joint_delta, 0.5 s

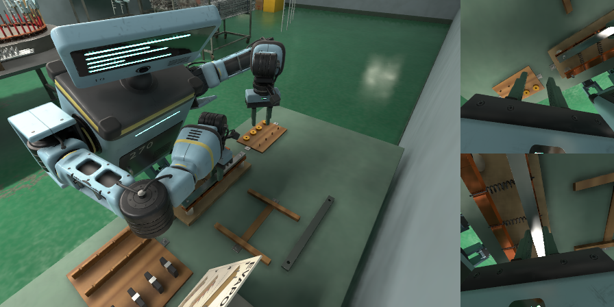R joints 117 -1 -87 110 87 -94 21, 325 79 68, 0 0 -100, 100 0 0, 22. L joints 146 71 -93 133 110 -99 19, 356 299 185, 0 0 -100, -71 -70 0, 40. Torso joints 355. Base. Camera 743 -355 674, -48 59 -65, 78 62 -2

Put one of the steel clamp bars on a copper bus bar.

R497500497500495502500487
